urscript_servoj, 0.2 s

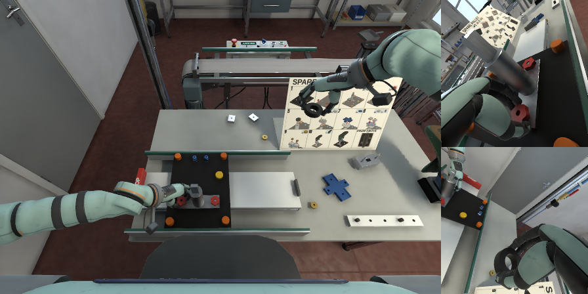R joints 47 73 -38 105 118 -74 -3, 458 -251 342, 0 0 -100, 50 87 0, 38, tips 13 13 104, 18 63 105, 3 64 105. L joints 24 57 -69 122 32 -45 47, 292 128 91, 0 -7 -100, -66 75 -5, 28, tips 13 -19 104, 21 -59 105, 4 -60 105. Torso joints 377. Base. Head 0 54. Camera 75 -1 717, 57 0 -82, 0 -100 0
servoj([0.8198, 1.2665, -0.6667, 1.8399, 2.0676, -1.2934, -0.0493]) # right
rq_move(134) # right
set_thumb([0.013, 0.013, 0.104]) # right
set_index([0.018, 0.063, 0.105]) # right
set_middle([0.003, 0.064, 0.105]) # right
servoj([0.4216, 1.0021, -1.2094, 2.1374, 0.5577, -0.7850, 0.8234]) # left
rq_move(165) # left
set_thumb([0.013, -0.019, 0.104]) # left
set_index([0.021, -0.059, 0.105]) # left
set_middle([0.004, -0.060, 0.105]) # left
set_torso([0.377])
set_base([0.000, 0.000, 0.0000])
set_head([0.0010, 0.9481])

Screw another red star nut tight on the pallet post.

servoj([0.8186, 1.2677, -0.6660, 1.8407, 2.0682, -1.2927, -0.0502]) # right
rq_move(181) # right
set_thumb([0.014, 0.030, 0.101]) # right
set_index([0.017, 0.053, 0.103]) # right
set_middle([0.004, 0.058, 0.103]) # right
servoj([0.2040, 0.8515, -1.0308, 2.1939, 0.4029, -1.1666, 1.2398]) # left
rq_move(138) # left
set_thumb([0.013, -0.014, 0.104]) # left
set_index([0.021, -0.064, 0.105]) # left
set_middle([0.004, -0.065, 0.105]) # left
